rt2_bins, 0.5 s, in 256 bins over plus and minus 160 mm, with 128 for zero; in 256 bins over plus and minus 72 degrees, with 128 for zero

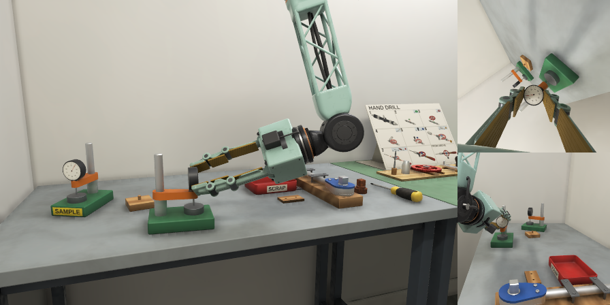R 678 -464 120, 87 -37 -32, 9 76 -64, 53. Camera 835 293 317, -28 -94 -18, -96 29 -1

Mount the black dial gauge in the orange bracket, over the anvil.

0 128 128 128 127 128 128 132
